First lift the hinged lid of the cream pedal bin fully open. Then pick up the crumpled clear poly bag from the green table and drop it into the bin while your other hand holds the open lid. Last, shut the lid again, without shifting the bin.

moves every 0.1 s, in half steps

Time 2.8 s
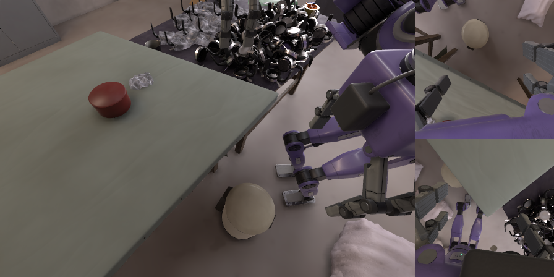C557 R514562369500600500494500600128e549521442 L547566280500600500506500400128e603538227

L500500500500500500466
L498520501499494498500
L495548504499482494500
L490572507500474489500
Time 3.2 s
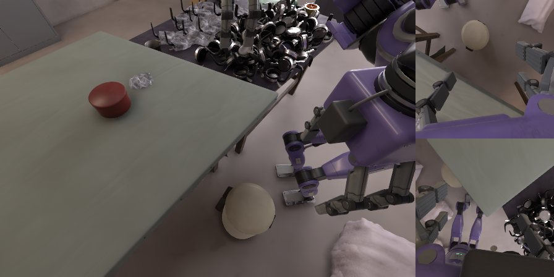C557 R514562369500600500494500600128e549521442 L546573281503600500515499401103e603539227

L488584507501470487500
L489586509501468487500
L489586509499466487500
L489584509499466487500
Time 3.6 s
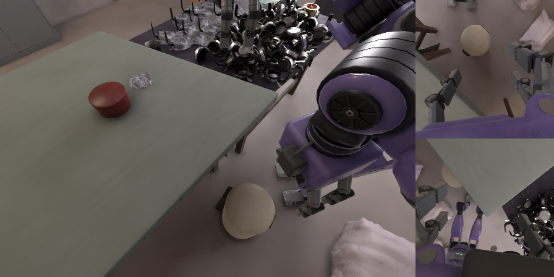C557 R514562369500600500494500600128e549521442 L543592283514599501539496408094e599541228

L489584509501468487500
L489584509501468487500
L486582508499468487500
L487582510499468487500
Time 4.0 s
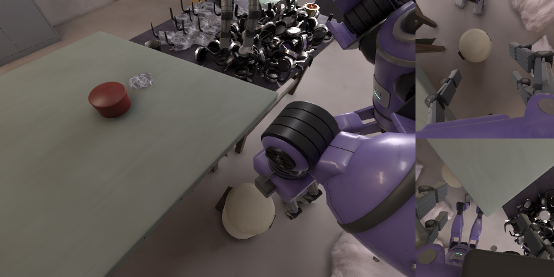C557 R514562369500600500494500600128e549521442 L541611285524597506560490420094e593544229

L487582510502468488500
L489584509502468488500
L487584510500468489500e466512512
L487584510500466489500e464518513
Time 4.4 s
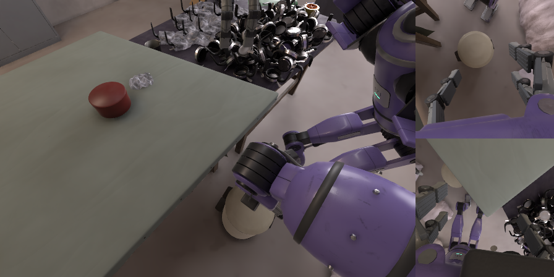C557 R514562369500600500494500600128e549521442 L538630287531594513576483438094e585548231

L485582511502466488500e467526510
L487586510502468488500e464526513
L488586512500468489500
L486586513500466489500
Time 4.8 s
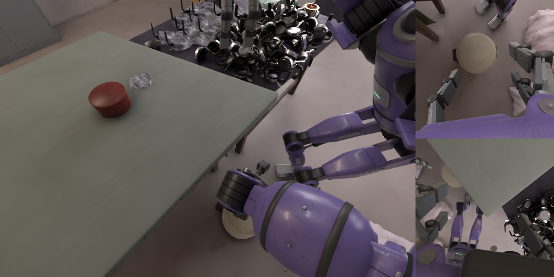C557 R514562369500600500494500600128e549521442 L535649290536591522588475459094e577554234

L485588515501466491500
L485590515501466491500
L483588516500466489500
L481586517498468490500e463546525
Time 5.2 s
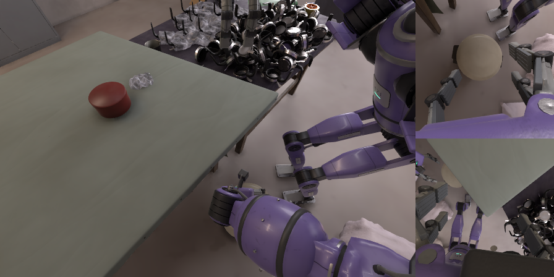C557 R514562369500600500494500600128e549521442 L531669293537587531593467483094e569565238

L481586521498468490500e461546530
L479584522500466489500
L479584522500466489500
L479584522498468490500
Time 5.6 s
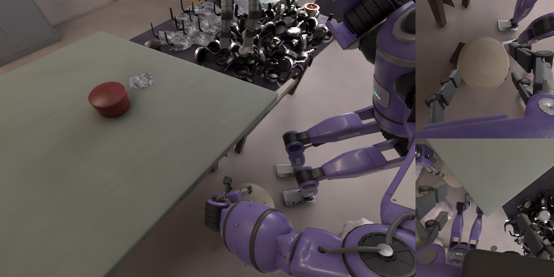C557 R514562368500600500494500600128e549521442 L527688298536584540590458507094e561577245

L478584525497468488500
L479582527499466487500
L479582527499466487500
L479580527500468489500
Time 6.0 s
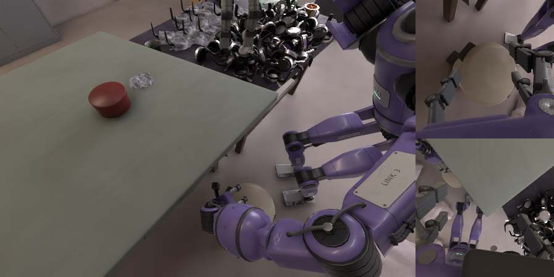C557 R514562369500600500494500600128e549521442 L522706304534581548580448529094e556594254

L480578528500470489500
L485572526498472490500e492562547
L489560524499476492500
L491538515498486496500
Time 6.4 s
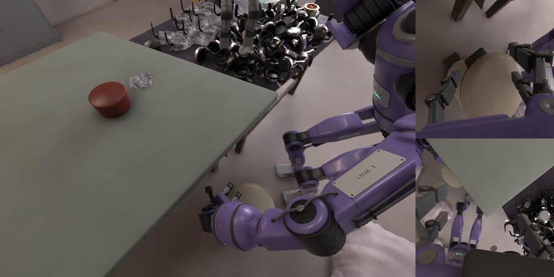C557 R514562369500600500494500600128e549521442 L519721309531578554569442544094e555609264

L496516506499494498500
hold
L500498500
hold
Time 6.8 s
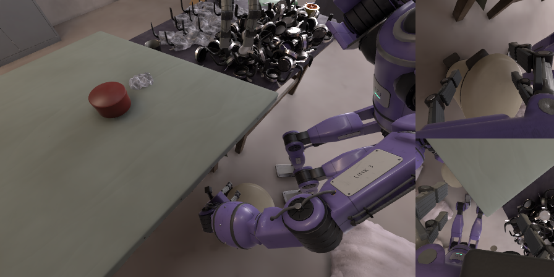C557 R514562369500600500494500600128e549521442 L519722310531578554568442545094e555611266

L501514506499494498500
L498536516499486494500
L503554527499484492500
L508560534499484492500
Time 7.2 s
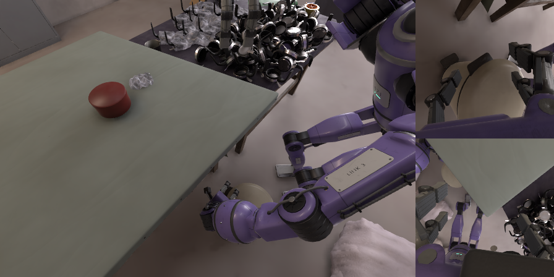C557 R514562369500600500494500600128e549521442 L519730314529577557560439552094e556618271

L512554534499488494500
L513544529
L511534526
L509530522
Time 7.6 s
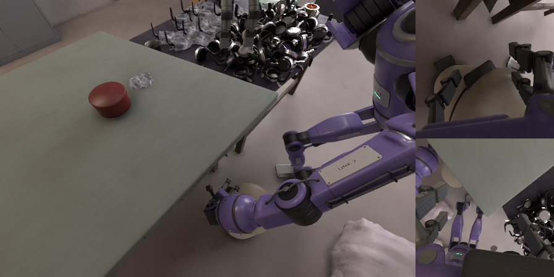C557 R514562369500600500494500600128e549521442 L522740321529576558557438554094e558627280

L507516517
L509500511
L506486504501500502500
L504478500503502503500
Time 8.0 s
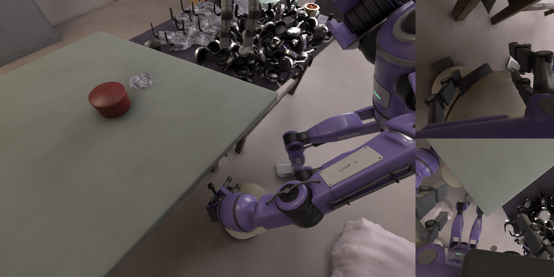C557 R514562369500600500494500600128e549521442 L523739323528577558558438553094e559627279

L503468497506504504500
L507456495509506507500
L509444492512508508500
L512434488515510509494
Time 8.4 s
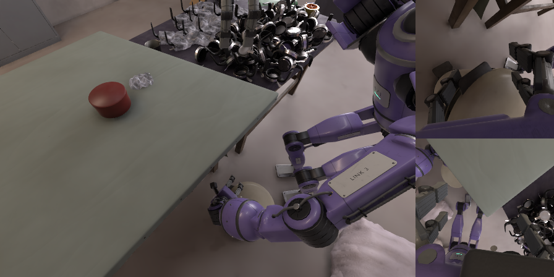C557 R514562369500600500494500600128e549521442 L525729321527574562564438546094e559619268

L519424483516514513500e513442429
R500500500500500500494 L526414476520516515485e521436423
R487508506500502504500 L534410468521518517500
R465520515500508511500 L542410460519520520476
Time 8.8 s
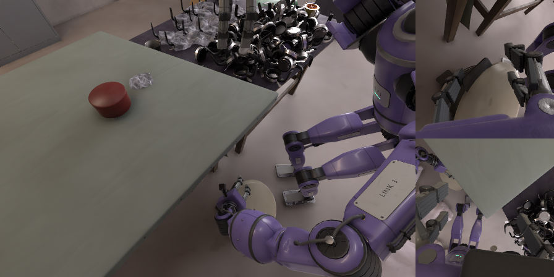C557 R511563369497600500495500600123e549522443 L531710315525569568577443529076e564605251

R441532525500512515500 L552414458519522520500
R427540532501516517500 L556420454518522523488
R419544535499520518500e499520518 L557430449517522525500
R416544536498520520500e499520518 L559436444516522526488
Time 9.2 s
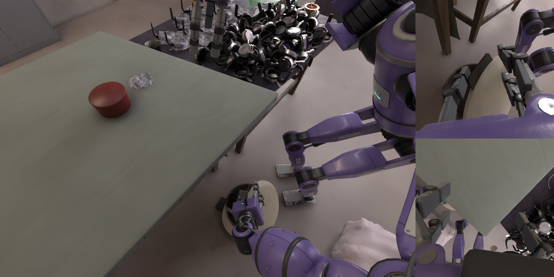C557 R495572376485599501509500600122e548526446 L543693304524564573590457508056e577592235

R414544537496522521500e496524517 L562446443512522528500
R413544535496524521500e494522511 L567454443510520528492
R411544536498524520500e491522504 L569462444510520528500
R413544535501522517500e488522497 L572470445508520529496
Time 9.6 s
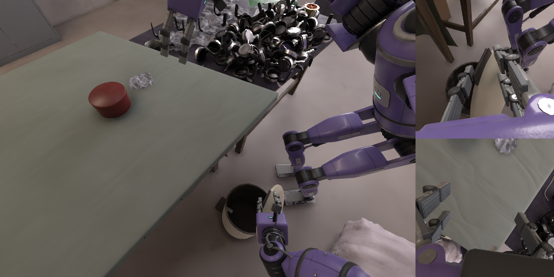C557 R476582385472596503526504596122e547531448 L558683291521564574597479491041e592580225

R413544535503518516500e485522491 L572478445507518532500
R414544537502516514500 L574484444505516533500
R414544537499516513500 L569492448505514531500
R415546535499516513500 L560498457505512526500
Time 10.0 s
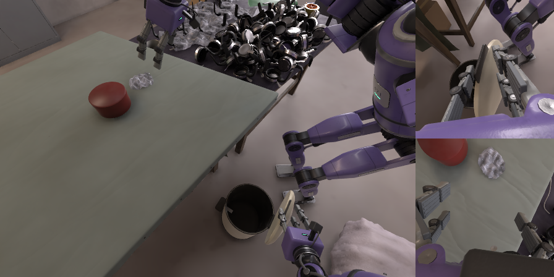C557 R457591393464593508538507592122e542537445 L573680280513566574598503480039e606568221

R415548535498514512500 L547502467502508521500
R415548535497514512500 L535504474500506515500
R419548535497514512500 L518502486499504509500
R424550531497512512500 L500500496502502504482
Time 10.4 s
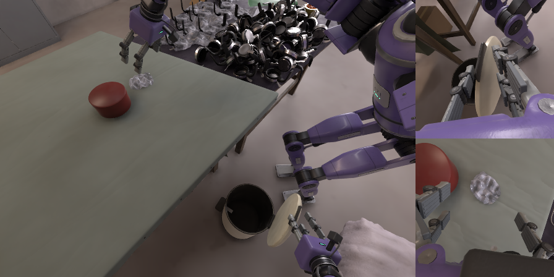C557 R439602400458590510547512588122e537545440 L579680275509567574596514476039e610564220

R436548523498512510500 L492500501
R452544516497510508500
R471530508497506508500 L498500501
R488512503
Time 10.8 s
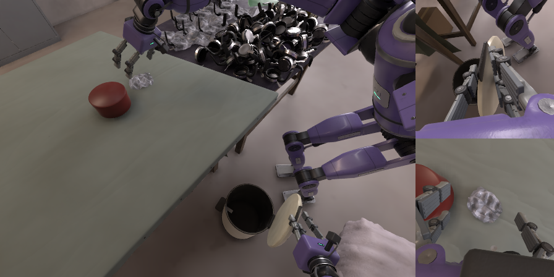C557 R430611404454588511552516584122e534552435 L578680275509566574596513476026e610564220

L498500501
hold
L498500501501500502494
hold
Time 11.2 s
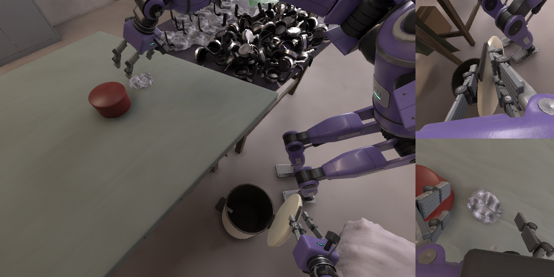C557 R430610404454588511551516584122e534552435 L578680275510566574596512476025e610564220

hold
R496524502500504500500e493504490
R493550505500508500500
R490556507502508499500
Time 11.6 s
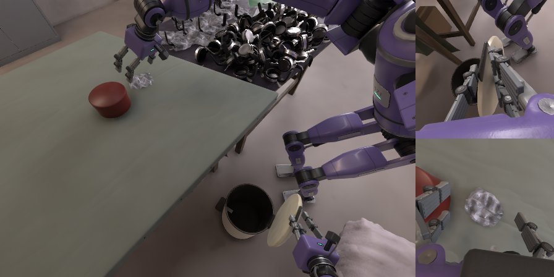C557 R429617404454588513554516582122e533553434 L578680275510566574596512476025e610564220

R490548507502506499500
R490536502
R494526502500500500460
R496516502500500500460
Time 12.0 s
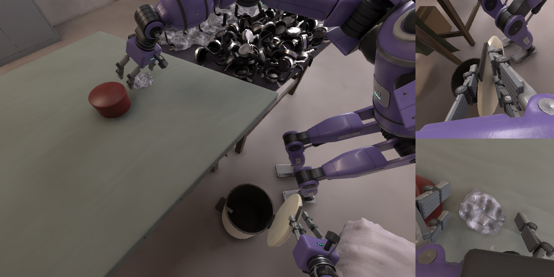C557 R427624405455588514556515581122e531558431 L578680275510566574596512476025e610564220

R498506501498500501460
hold
R500500500500500500460
R500502500500500500460
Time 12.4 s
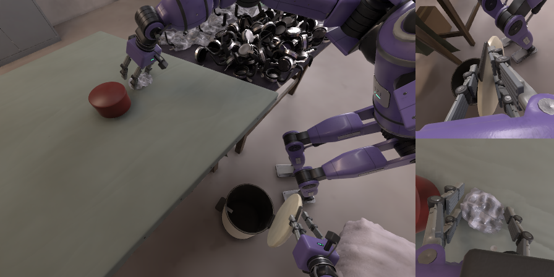C557 R427625405455588514556516581073e531559431 L578680275510566574596512476025e610564220

R500502500500500500490
R501500502500500500490
R500500500500500500490
R500500500500500500490
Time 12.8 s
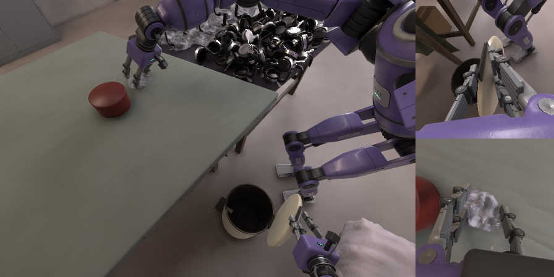C557 R427625405455588514556516581060e531559431 L578680275510566574596512476025e610564220

hold
R501500502502500499490
R498500501502500499490
R500502500500500500490
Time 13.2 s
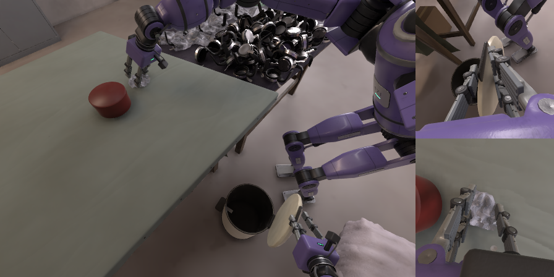C557 R427625405455588514556516581042e531559431 L578680275510566574596512476025e610564220

R500504500500500500490
R499504503500500500490
R498504501502500499490
R501506502502500499490
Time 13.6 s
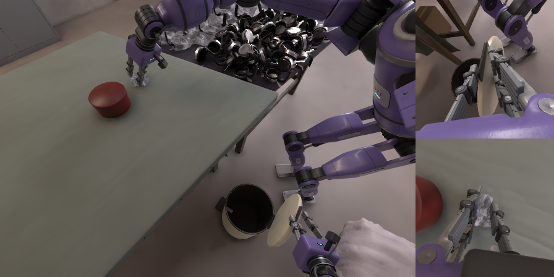C557 R427624405454588514556516581022e531559431 L578680275510566574596512476025e610564220

R501506502500500500490
R501506502500500500491
R501506502502500499500
hold
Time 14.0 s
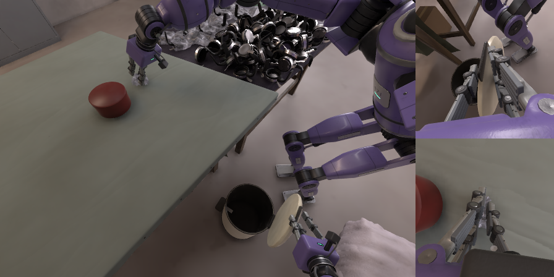C557 R427624405454588514556516581009e531559431 L578680275510566574596512476025e610564220

R500498500
R502486499
R502468499
R506452498
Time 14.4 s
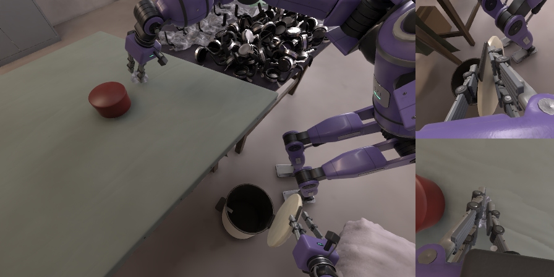C557 R428620405455588514556516581009e532557432 L578680275510566574596512476025e610564220

R507448497
R506450498
R502462499
R502484499
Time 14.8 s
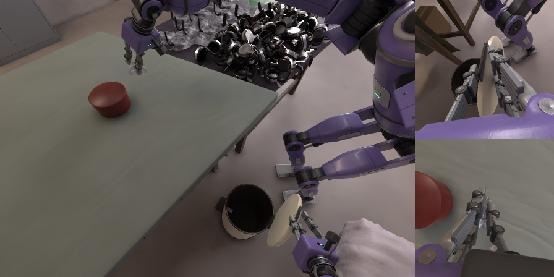C557 R429610405455588514556516581009e533552432 L578680275510566574596512476025e610564220

hold
hold
R501498497499500498500
R519488483496498491500
R540478467493496483500
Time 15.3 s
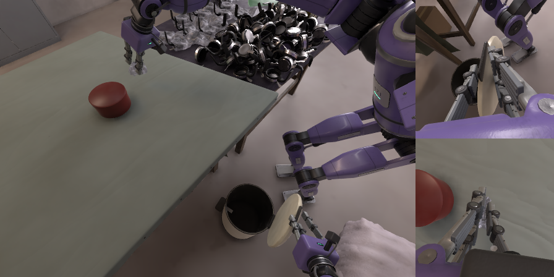C557 R430609403457589513556515581009e533551432 L578680275510566574596512476025e610564220

R563480449491496478500
R576488434490498476500
R582494428492500477500
R584498427492502477500e505482496
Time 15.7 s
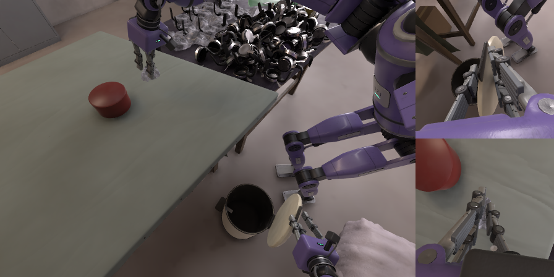C557 R444606392470595506556512582009e534547433 L578680275510566574596512476025e610564220

R584500427492506477500e502482488
R581500426492508477500
R580502424492508475500
R580500424491510478500
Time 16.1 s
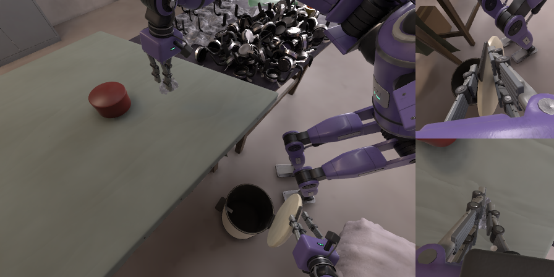C557 R464606374488599501562507578009e534545430 L578680275510566574596512476025e610564220

R580502424491512478500
R580502424492514477500
R580504422492516477500
R578504423491518480500
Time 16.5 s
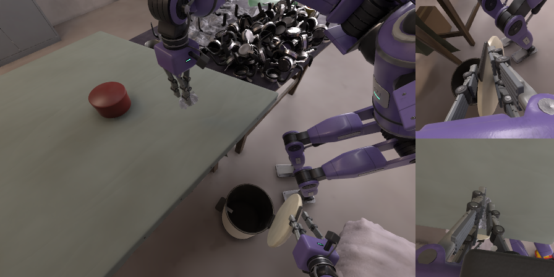C557 R482606357503600495571501571009e533545426 L578680275510566574596512476025e610564220

R578506423492520482500e493500475
R578506423492522482500e497496477
R578508423493524483500
R577514426494526485500
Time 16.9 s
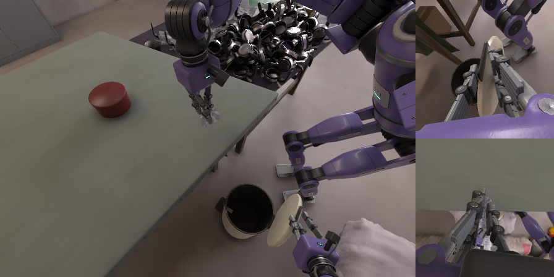C557 R499608340515598489581494558009e531544421 L578680275510566574596512476025e610564220

R576518424493530490500
R575524426493532494500
R573534432494532502500
R571546437497532508500e500488476
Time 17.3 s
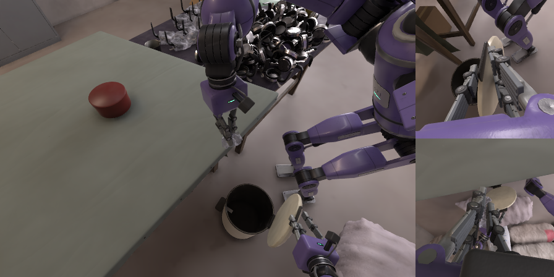C557 R516613324514597481592494538009e531545416 L578680275510566574596512476025e610564220

R566560446500528515500
R559572455504522524500
R550582465506514528500
R544590475508506529500
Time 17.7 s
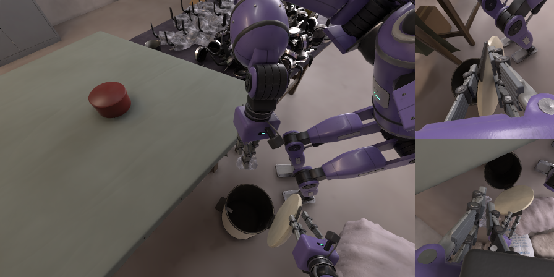C557 R529628314495598483597509522009e531542405 L578680275510566574596512476025e610564220

R536596482508500529500
R530598485510494528500e504520413
R528602488510488524500e505534415 Le502500499
R527602491511482519500
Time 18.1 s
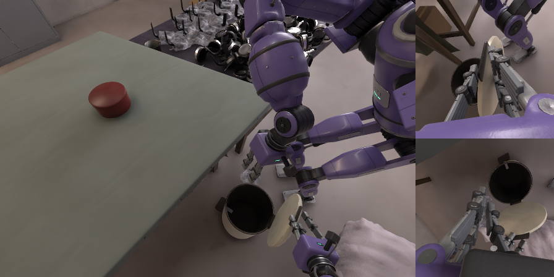C557 R536650310475596489593527527009e532547386 L578680275510567574596512476025e610564220

R523604492509478516500
R520604491510476513500e510566437 L497500503
R519604489510476509500e512568442
R519604489509474505500e513572453
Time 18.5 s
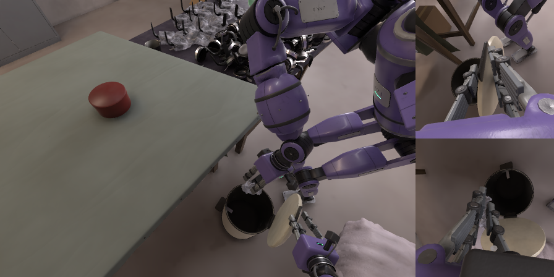C557 R541673308468594492583532545009e533561372 L578680275510567574596511476025e610564220

R518604490509470501500e514574461
R516602487510470498500e516572467
R515596485508472494500e519570472
R514586487508474492500e517562479
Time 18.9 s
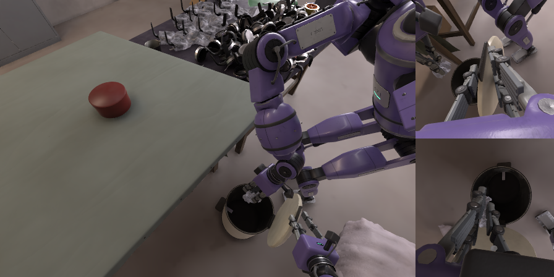C557 R545696305471595492572527564009e537578364 L578680275510567574596511476025e610564220

R509570490506478493500e515550485
R509554492503482492540e511540491
R504528494502490495540
R500508500501498497540
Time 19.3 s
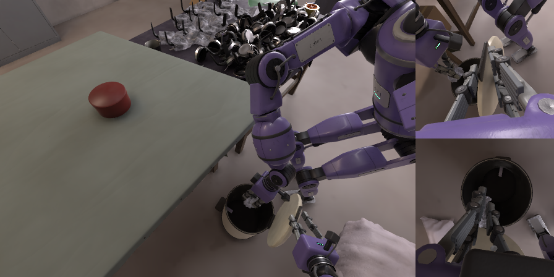C557 R547708303477597492564521574009e540586361 L578680275510567574596511476025e610564220

R500500500500500500540
R500500500500500500540
R500500500500500500540
R500500500500500500531
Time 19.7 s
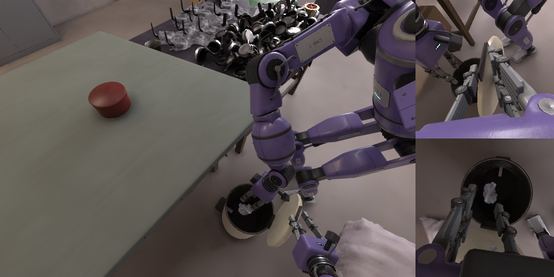C557 R547708303477597492564521574049e540587361 L578680275510567574596511476025e610564220

hold
hold
hold
hold
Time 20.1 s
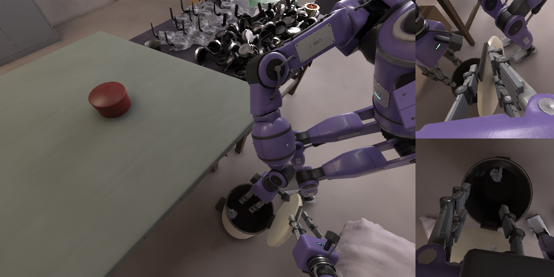C557 R547708303477597492563521574064e540587361 L578680275510567574596511476025e610564220

hold
hold
hold
hold
R499468507495510504500
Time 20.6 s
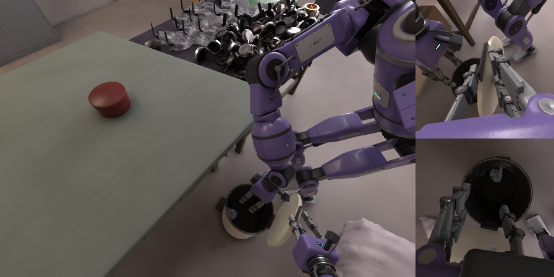C557 R547708303477597492563521574064e540587361 L578680275510567574596511476025e610564220

R496436515492520508500 L497500503502500504516
R490416517493524509500 L492500506501498502500
R487410516492528508500e483434521 L484498513501498497500
R484404513492530506500e484428524 L476498519501496493500
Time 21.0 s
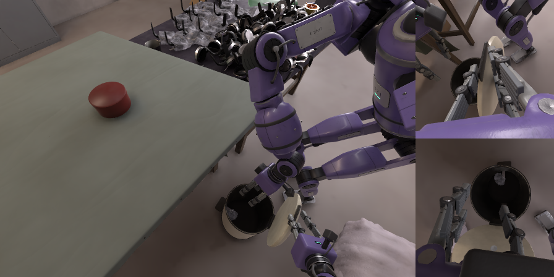C557 R545691306470595491574529561064e536574366 L577680276511567573597509477026e609565220

R481404512493528503500e484430533 L470500526502494488519
R481402512491526499500e486430539 L467500529501492482500e472520506
R481404512491526495500e490430542 L460502534499490478500
R480404509492524492500 L448508542498488475500
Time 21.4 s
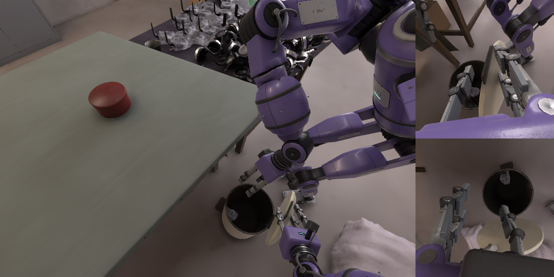C557 R541670309468594491584533542064e533559374 L569680283516565574598496482045e603570221

R480404509491524489500 L440514548496486471507
R478404509492520486500 L431520552494484470500
R476406510490516482500 L428526555494484470508
R475410508491514480500e499452568 L431536556492482471500
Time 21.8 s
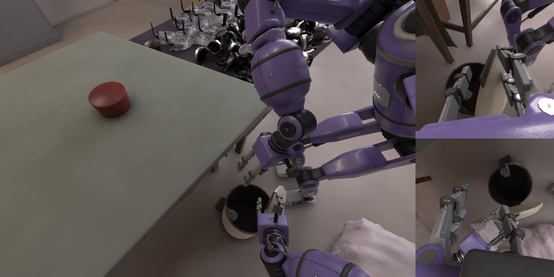C557 R537649311476596488593526527064e531546388 L554684294523563574596473494059e591581226

R473416509491510480500e502460565 L434544554490480472511
R477428508491506480500 L438550553488478472500
R480442509495504483500 L440556554486478473513
R487468506498500490500 L444566552484478474500
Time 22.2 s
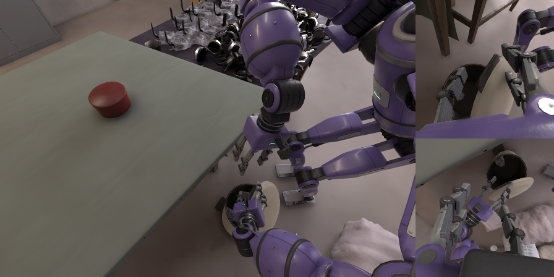C557 R532632313490598483597514520064e531540401 L541695306526564572587452511077e576594236

L447574549485478476511e439554566
L453582547482478479500
L457586542481480480505
L465586535481482482500
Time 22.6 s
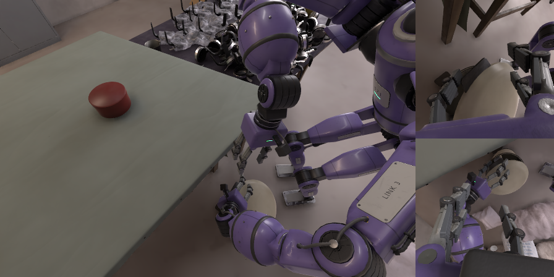C557 R531631313491598483597512520064e531540402 L530713317527568568574440531092e564607252

L472584527480484485500
L480576519482486488500
R501500502 L487566514485488491500
L491554510488492492500
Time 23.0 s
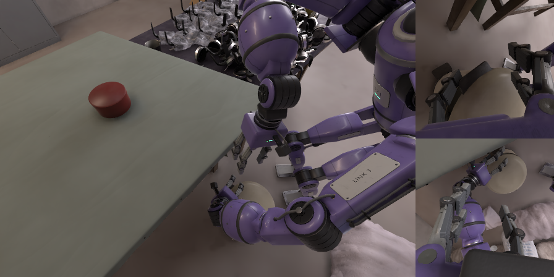C557 R531631313491598483597513521064e531540402 L524729321527573562563437546092e559619268

L494544507491494493500
L497534503492496497500
L501526502495496498500
L502518499
